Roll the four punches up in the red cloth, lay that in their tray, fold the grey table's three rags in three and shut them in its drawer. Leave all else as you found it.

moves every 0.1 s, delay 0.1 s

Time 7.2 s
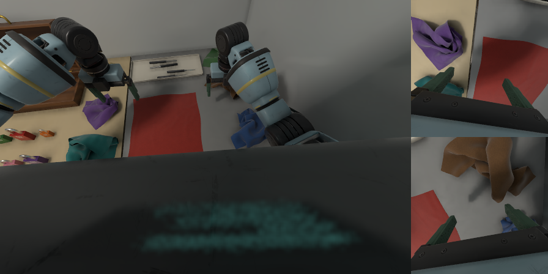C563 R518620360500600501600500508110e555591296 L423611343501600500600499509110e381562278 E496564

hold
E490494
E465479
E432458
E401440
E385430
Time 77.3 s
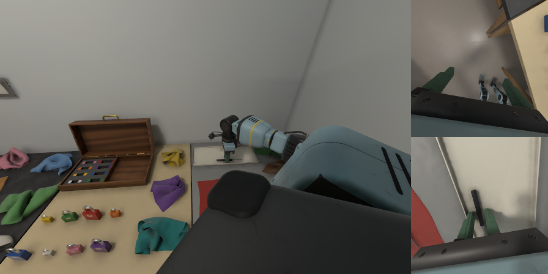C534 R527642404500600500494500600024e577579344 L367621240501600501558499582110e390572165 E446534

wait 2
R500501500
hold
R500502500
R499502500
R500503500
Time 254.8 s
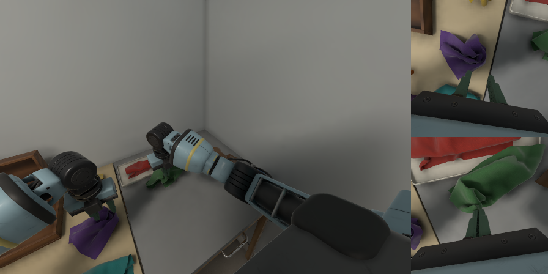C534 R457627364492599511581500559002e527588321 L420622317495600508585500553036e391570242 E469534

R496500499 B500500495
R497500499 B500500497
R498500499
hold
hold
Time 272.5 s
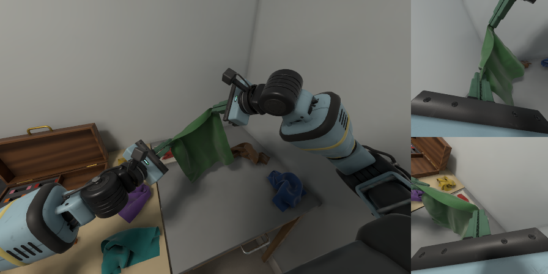C537 R507557362443549566525434571002e599575309 L473577345545507589565566462002e383577253 E483537

R503507498505492492500 L494492498494492515500
R503507498505492492500 L494491498494494515500
R502508498506493493500 L494491498493495515500
R501508497506493492500 L495491498493496516500
R501508497505493492500 L495491498492497516500e506460509
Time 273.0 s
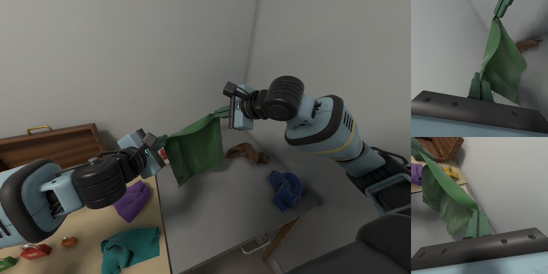C537 R509561361442551564505424565002e603574307 L470572344529528592549578461002e383558259 E483537

R501507497505492492500 L495490498492499516500
R501508497505492492500 L495490498492499516500
R501508498505493493500 L496492499492500515500
R500507498505494493500 L497492499493501513500
R500505498504496495500 L498494499494500510500
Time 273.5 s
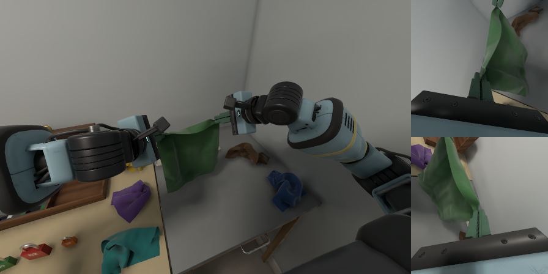C537 R509565359441553561485419557002e606573306 L467568343517547587526583450002e387539263 E483537

R500502499502498497500 L499496500497500506500
R500501499 L500498500
hold
R500500500 L499499500500500500500
hold
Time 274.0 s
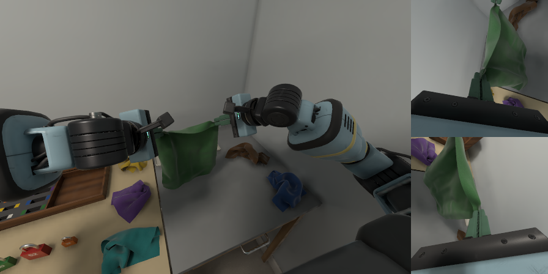C537 R509566359441554561480418554002e606573305 L467566343514551585520582447002e389534264 E483537

hold
hold
hold
hold
hold
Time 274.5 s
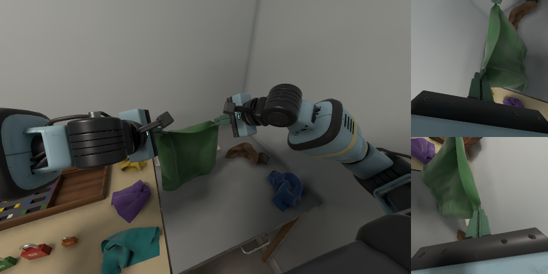C537 R509566359441554561480418554002e606573305 L467566343514551585520582447002e389534264 E483537

hold
hold
hold
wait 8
Re494511500
R499500500500499500500e486523500
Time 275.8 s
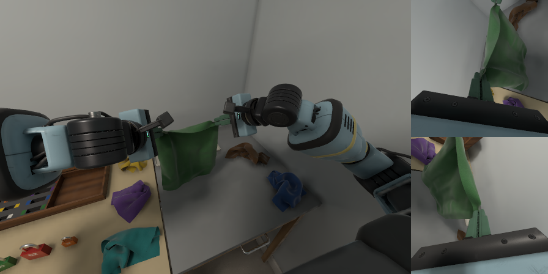C537 R509566359441554561480418554002e606573305 L467566343514551585520582447002e389534264 E483537

Re480529500
Re478530499 L500500500
R500500500e475530498
Re472529497
Re469527496
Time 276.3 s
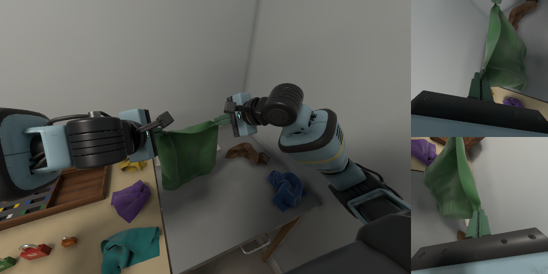C537 R509566359441554560480418554002e596587305 L467566343514551585520582447002e389534264 E483537

R499500500e467526496
Re465524495
Re464522494
R500499500501500500500e462519494
Re461517493
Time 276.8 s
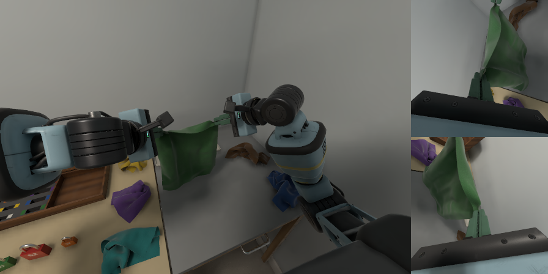C537 R509566359441554560480418554002e578600302 L467566343514551585520582447002e389534264 E483537

R499499500e460513493
Re460509492
Re473506494
hold
R501500500
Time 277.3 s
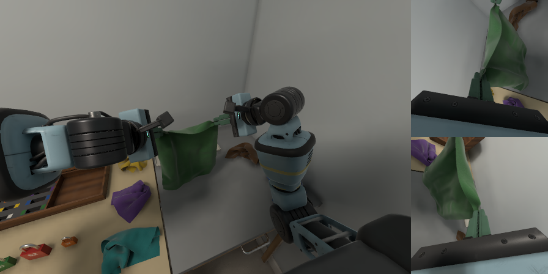C537 R509566359441554560480418554002e559607298 L467566343514551585520582447002e389534264 E483537

hold
hold
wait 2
R499500502 L499500502
R498500506500501499500 L498500505
R496500512501503498500 L495501512499499501500e504496502
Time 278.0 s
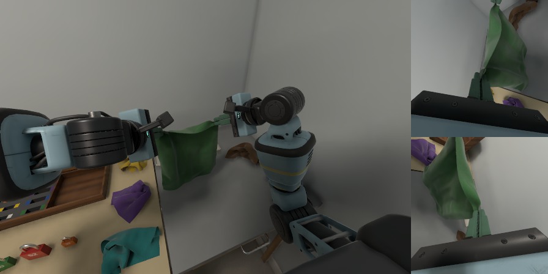C537 R509566359441554560480418554002e559606298 L467566343514551585520582447002e389534264 E483537

R494500519501504497500 L492501519499498502500
R493501524501504497500 L491501523499497502500
R492501526501505497500 L490503525499497501500
R492501526502506497500e491491508 L489502525499497501500
R492500525502505497500e490491507 L489502524499498502500
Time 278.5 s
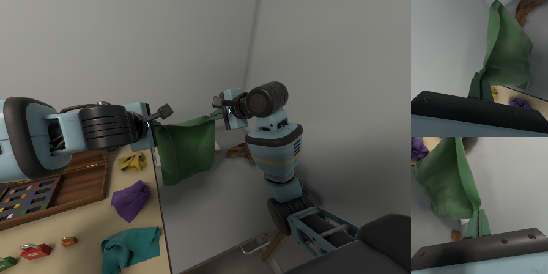C537 R506566369448556565480418554002e557602302 L463567353509553584520582446002e391534266 E483537

R494504519501504497500 L492504518499498502500
R497507512500504497500 L495506512499498501500
R499512503499502498500 L499512504498498501500
R501514497498501498500 L500515498498498500500
R502516494498501498500 L502517494497499500500
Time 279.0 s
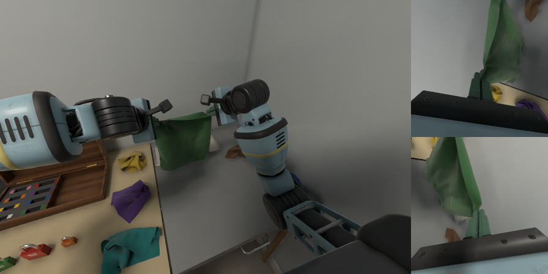C537 R503569378456558569479419555002e555600304 L459570361504556583520581445002e395535268 E483537

R503517493498501499500 L502517492497499500500e501502501
R504518489497501499500 L504517489496498500500
R506520486497501498500 L505519486496498501500
R507521482497501497500 L507521482496498501500
R507521480496500497500 L507521480495498500500
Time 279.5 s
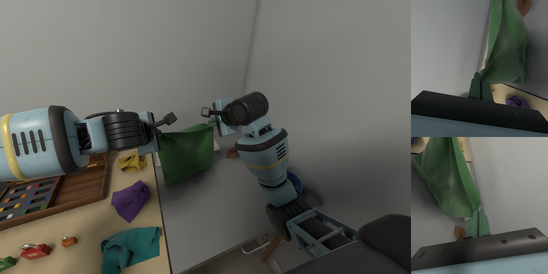C537 R505579373459562567478422559002e557606299 L461579356502560580522578441002e395537269 E483537

R507520480496500497500 L508521479495498500500
R508521480496501498500e505514485 L508521479495498501500
R508522479496501498500e505515483 L508522479495498501500
R508521479496501497500e506514484 L507521479495498500500
R508521479496501497500 L507521479495498500500
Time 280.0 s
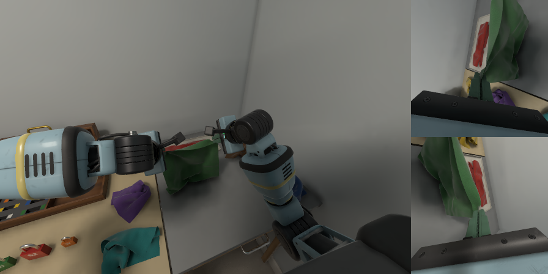C537 R509590362463568563476427564002e561613291 L465591345498567574523572435002e397541271 E483537

R508521479496501498500 L507521480495498501500
R508521479496501497500 L508521480495498501500
R508521480496501497500 L508521479495498500500e506506504
R508521480496501497500 L508521479495498500500
R507521479496501497500 L507521479495498501500
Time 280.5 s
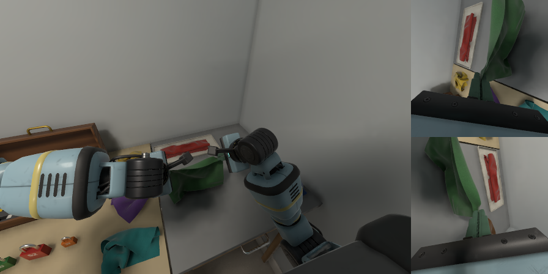C537 R513601351468574559474433570002e566619282 L469602334495573568526567430002e399546273 E483537

R507521479496501497500 L508522479494498501500
R508522479495501497500 L508521480494498501500
R509522479495501497500 L508522479493498501500
R508521479495501496500e506508481 L507521479493498501500
R508521479495501496500 L507522479493498501500
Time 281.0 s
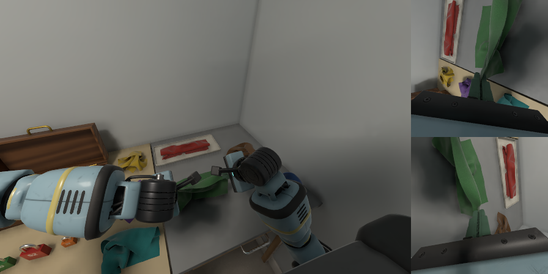C537 R518613339473580553472440575002e571624273 L473613323492580560527559424002e403551275 E483537

R507521479495501496500 L507521479493498501500
R508522479494501496500 L508522478493498501500e511511504
R508522479494501496500 L508521479493497501500e511510504
R508521478495501497500 L508522479493498501500
R508521478495501497500 L507521479493498501500
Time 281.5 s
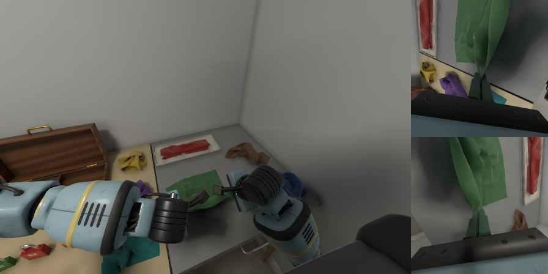C537 R522624328480587546469450581002e575627263 L477625311488587549530550419002e409558277 E483537

R507520480495501496500 L507520480494498501500
R507518482496501497500 L507518482495498501500
R507516484496500498500 L506516483495499500500
R506513486496500498500 L505513486496500499500
R504511488497500498500 L504511488497500499500
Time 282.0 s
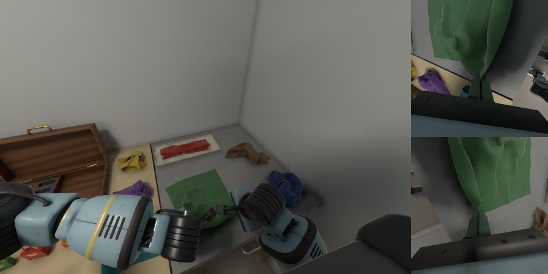C537 R526634318485591539468458585002e580629253 L481635301485591539532541415002e414565278 E483537

R503509491497500499500e501501489 L504509491497500499500
R502506494e500501492 L503506494
R501503496 L502503497499500499500
hold
L500500499
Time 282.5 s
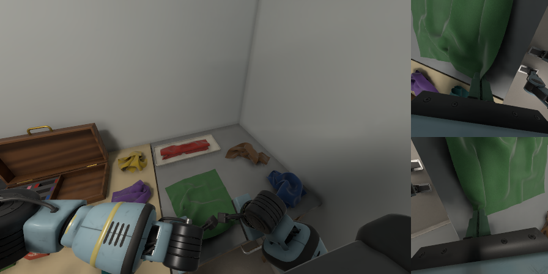C537 R527639314487593535467463587002e581629249 L483640297487593535532537413002e414569277 E483537

hold
hold
hold
R501501500
R501501499499500499500 L500500498499500500500
R502500496497500499500 L501500493497500499500
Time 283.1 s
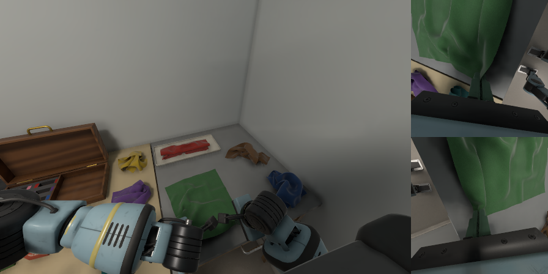C537 R528639313487593535467463587002e582629249 L483640296487593535532537413002e414569277 E483537

R503500494496500498500 L503500489496500498500
R505500493495500498500 L503501487495500498500
R505500493494500498500 L503501487494500498500
R504500494494500498500e508497511 L503501487494500498500e499500500
R504501494495500498500e518493518 L503501488495500499500
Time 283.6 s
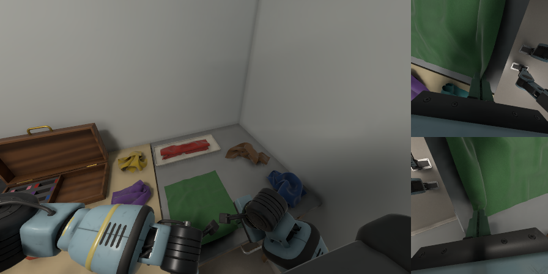C537 R529639310490596527466471590002e581629250 L484640290490596527533528410002e413570277 E483537

R505501496496500498500e517493514 L502500492497500499500
R503501497e508496507 L501500496498500499500
Re503498503
L499501499
L500500500
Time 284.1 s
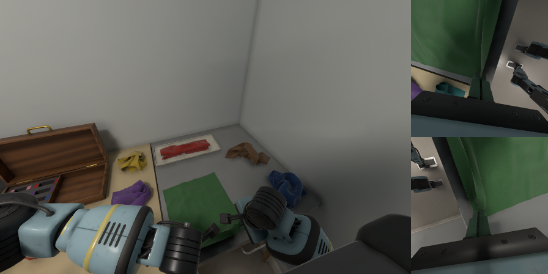C537 R531639308492597523466476591002e587626255 L485640287491597522534524409002e413570276 E483537

hold
hold
R500499501499500500500e506496509 L500499500
R499497502498500499500e514490522 L499497501498500500500
R496494505496499499500e522478543 L498494504496499499500
R498492505492500497500e526467555 L497491507494499498500
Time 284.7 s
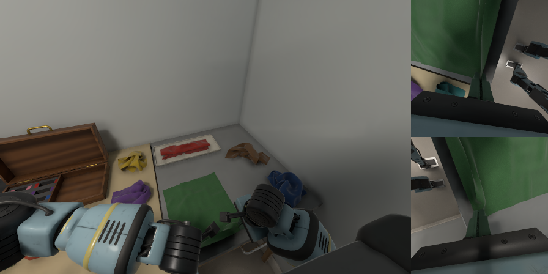C537 R530638309492597521466478591002e590624260 L485639288491597521534523409002e413570277 E483537

R501491507490500496500e516469550 L497489508493499497500
R500490508489500496500e505473542 L497488509493500496500
R497491508489500496500e500476537 L496490510493500497500
R496490510490500496500e497476534 L496490511493499497500
R496493511490500496500e495478530 L495492511492499497500
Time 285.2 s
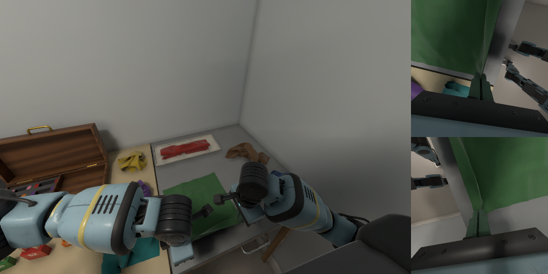C537 R529633313499600503464497593002e596610284 L483633293497600509536509407002e409566276 E483537

R496494511490499496500e494479527 L494493512492499497500
R496495511490499496500e492481523 L495495513493499497500
R496495511490500496500e490483521 L495496513493500497500
R496496512490500496500e489484519 L494497513492500497500
R495498512490500496500e488484518 L494499513492499497500
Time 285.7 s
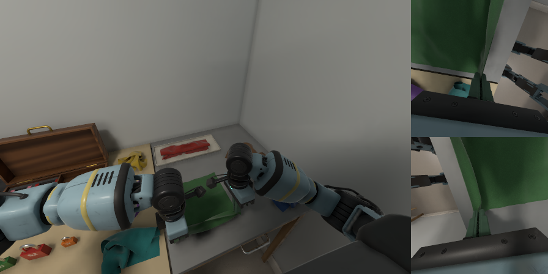C537 R527630319507599485464517592002e592599298 L480630299502600494537494407002e407565275 E483537

R495499512490499496500e487484517 L494501514493499497500
R496501511490499496500e487486515 L494502513493500497500
R496502511490500496500e486487514 L495503513492500497500
R496502511490500496500e485487513 L495504512492499497500
R496504511490499496500e483487512 L495506512493499497500
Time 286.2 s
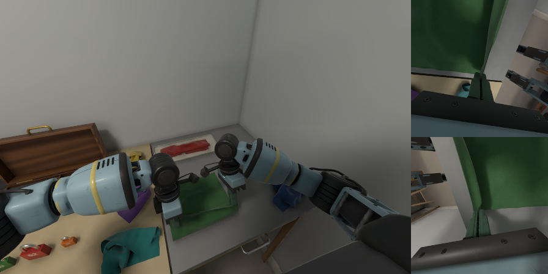C537 R524631325514593466466537586002e585591307 L477631306508598480537478410002e408567275 E483537

R495505511490499496500e481487511 L495507512493499497500
R496506510490500496500e481488510 L496508510493499497500
R497506509491500496500e480489510 L496509510493500497500
R497507509491499496500e478490509 L496510509493500497500
R496508508491499496500e475490508 L497510508493499497500
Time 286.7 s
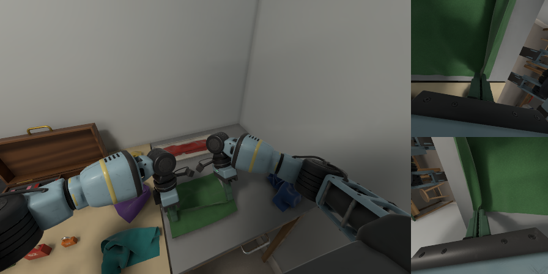C537 R522634330521584449468555577002e574584313 L475635312514593467536464414002e412570276 E483537

R497509507491499496500e475491506 L497510507493499497500
R498508506492500497500e476491505 L497510506494500497500
R499505504495500498500e483494503 L499508504496500498500
R500502503498500499500e491496501 L499503502
L500501500499500500500
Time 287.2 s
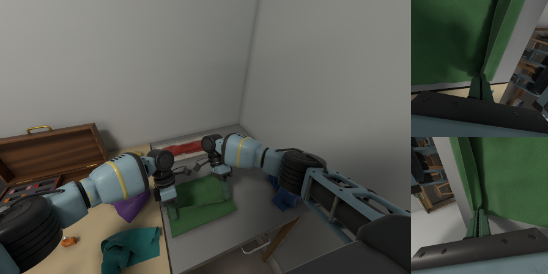C537 R521637333526575439471566569002e562580316 L473640315518589457535454419002e418574277 E483537

L500501500
hold
hold
R500500500500500500524 L499500500500500500524
hold
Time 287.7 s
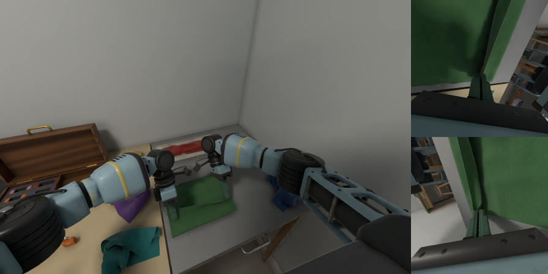C537 R521638334526575439471567569002e561580316 L473641315518588457535453419002e419574277 E483537

hold
hold
hold
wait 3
R499500501 L500500502
R498501503e494496502 L499500504
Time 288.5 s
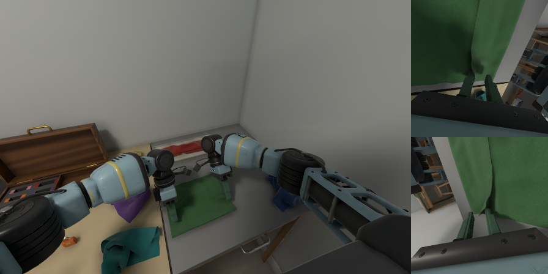C537 R521638334526574438471567569026e562580316 L473641315518588457535453419026e419574277 E483537

R496502508500499500500e488491503 L498499508501500500500
R494502513501499500500e483489503 L496499511502500500500
R493502516503499501500e483489503 L494499514503500501500
R493501518505500502500e484491501 L494499515503500502500
R493500518506500502500 L494499515503500502500
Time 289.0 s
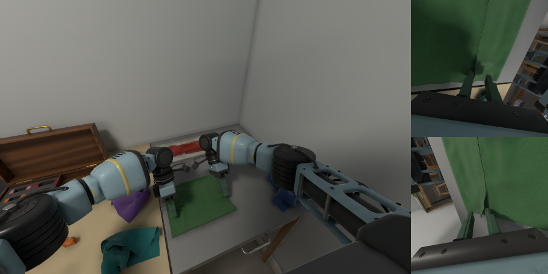C537 R519638338526576440470565569026e555575317 L472640319518589459535455418026e421573278 E483537

R493501515505500502500 L495499513503500501500
R495502510503500502500 L496500508
R497500506 L497500505
R499500503501500500500 L499500502501500501500
hold
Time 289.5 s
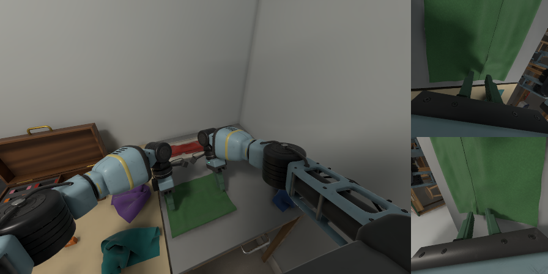C537 R516639345523580445468560574026e549574317 L469640325516591462536459416026e425572279 E483537

L500500500
hold
R500500500500500500510 L500500500500500500510
R500499501501500501500 L500499501
R499498502503500501500 L499498502502500500500
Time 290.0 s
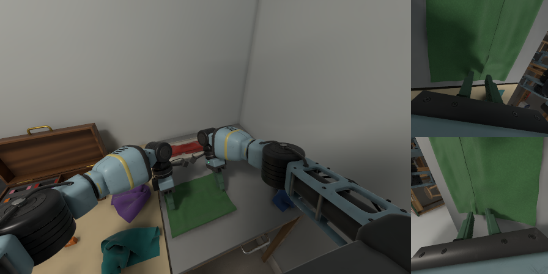C537 R516639345524581446468559574031e548574317 L469640325516592463536460416033e425572279 E483537

R498496505506500503500 L497496505504500501500
R496494508509500504500 L495494508506500503500
R496493511511500505500 L494493510508500504500
R495495512512500506500 L493494511509500504500
R495497514512501506500 L492497513509499503500
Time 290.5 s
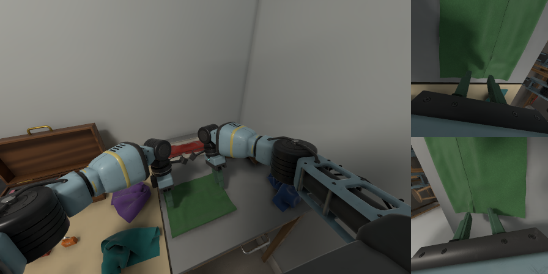C537 R514637349519588457465547581036e556571319 L467638329512595471537468413036e422569279 E483537

R495498516513501506500 L491499515508500503500
R495500518513500505500 L491501515508500504500
R496501518513500505500 L491501516508500504500
R495501518513500506500 L491501515508500503500
R495501518513500506500e512495501 L491501515509500503500e496494501
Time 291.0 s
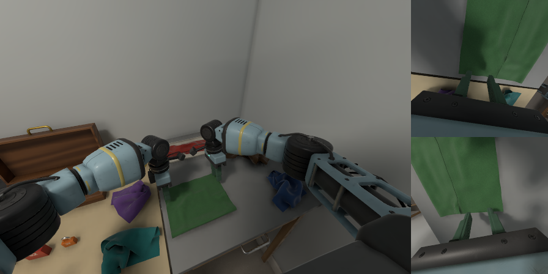C537 R511636357509597479462523589036e564569319 L463637336506599486539485409036e419567279 E483537

R495501516512500505500 L491501514508500503500
R497500514510500504500 L492500513507500503500
R497500510507500503500 L495501509504500502500
R498500506504500502500 L497500505503500501500
R500500502502500501500 L499500502
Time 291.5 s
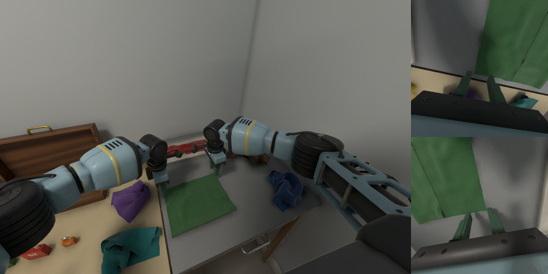C537 R509636365501600498461502592036e569568320 L458637343501600499540499408036e418565279 E483537

hold
R500500500
hold
hold
R499502500 L501501499
R499504500 L501503499
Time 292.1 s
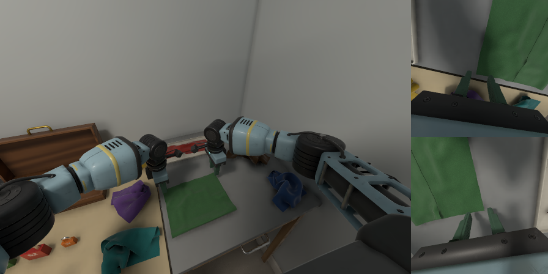C537 R509636366500600500461500592036e569568319 L458637344501600500540500408036e418565279 E483537

R499507499 L502507498500500501500
R499511499 L503511498
R499513499 L503512498
R500512499 L502512499
R500508499 L501509499
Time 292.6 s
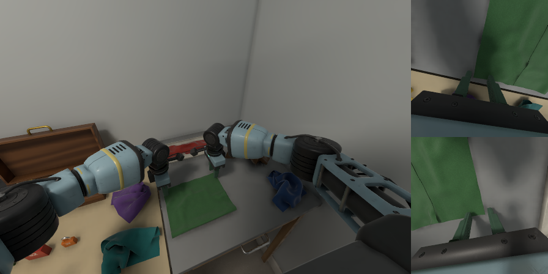C537 R509640366500600500461500592036e568570319 L459641343500600500540500408036e419568279 E483537

R500505499 L500505499
R500503500 L500502500
hold
R500500500
L500499500
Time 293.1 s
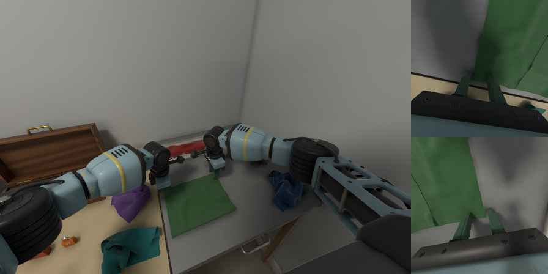C537 R509643365500600500461500592036e568571319 L460644343500600500540500408036e420569279 E483537

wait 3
R500502500 L500502500
R500503500 L500503500
R500504500 L500504500
R500504500 L500505500
hold
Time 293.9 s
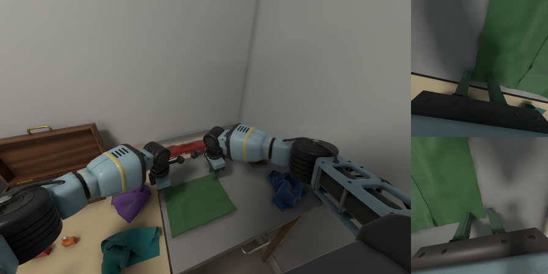C537 R508643366500600500461500592036e567572319 L460644343500600500540500408036e420569279 E483537

L500504500
hold
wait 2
R500504500500500500497 L500503500500500500497
R500503499
R500503499500500500497 L500503499
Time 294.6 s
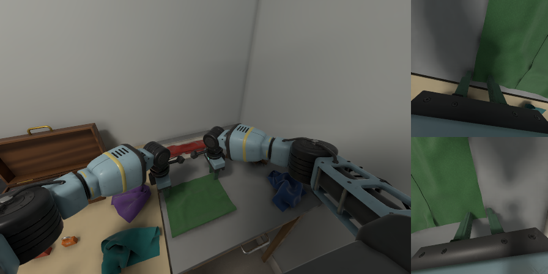C537 R509643366500600499461500592033e567572319 L460644343500600500539500408033e420569279 E483537

L500503499500500501497
R500503499500500500497 L501503499
R501503499 L501503499500500500497
R501503499501500500497 L501503498
R501503498 L500504498500500500497
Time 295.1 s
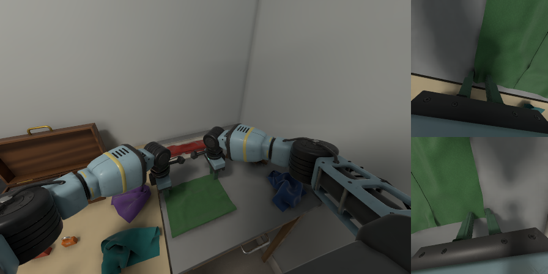C537 R509643365500600499461501592024e568572319 L460644342500600499539499408027e420569279 E483537

R501503498500500500497 L500504498
R501504498 L500503499500500500497
R501504499500500500497 L500503498
R501504498 L500504498500500501497
R501503498500500500497
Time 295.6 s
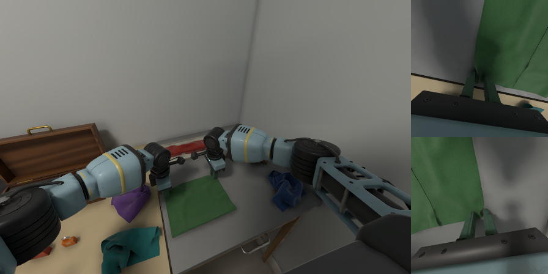C537 R509643364500600500460500592018e569572319 L460644342500600499539499408018e419570279 E483537

L500503499500500500497
R501504499500500500497 L501504498
R501504498 L500504498500500500497
R502504498500500500497 L500503498
L500504498500500500497
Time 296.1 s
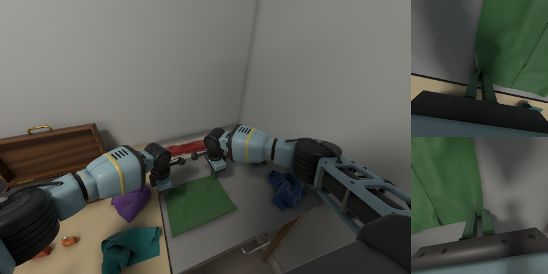C537 R509643364500600500460500592010e569572319 L461644341500600500539500408011e419570279 E483537

R501503498499500500497
R502504498 L500504498500500500497
R501504499500500500497
R502504498 L501504497
hold
